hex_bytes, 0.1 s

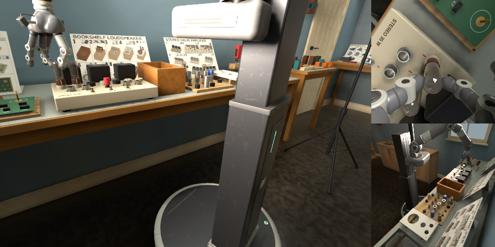R -498 107 779, -1 100 1, -96 -2 29, 24, tips 0 -25 175, 30 95 177, 0 22 177, -30 94 176. Base. Camera 1086, 1 41 91, 100 -4 0

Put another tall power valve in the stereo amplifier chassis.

801806808800800800D048007D1805800800800800821804800800800800800800
